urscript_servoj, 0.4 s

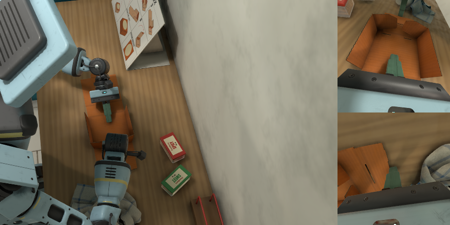R joints 59 29 -67 110 -133 100 71, 381 -123 795, 0 -4 -100, -5 -100 4, 0. L joints 33 34 -32 97 -92 68 -74, 400 111 796, -5 -83 -56, -100 6 -1, 0. Torso joints 466. Base. Camera 246 -793 2281, 22 49 -84, 95 -30 7
servoj([1.0325, 0.5119, -1.1744, 1.9114, -2.3157, 1.7442, 1.2453]) # right
rq_move(255) # right
servoj([0.5719, 0.5878, -0.5630, 1.6844, -1.5984, 1.1896, -1.2983]) # left
rq_move(255) # left
set_torso([0.466])
set_base([0.000, 0.000, 0.0000])

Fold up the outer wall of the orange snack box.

servoj([1.1223, 0.5028, -1.2066, 1.9532, -2.2332, 1.7787, 1.3142]) # right
servoj([0.5730, 0.5871, -0.5725, 1.6741, -1.6163, 1.1903, -1.2934]) # left
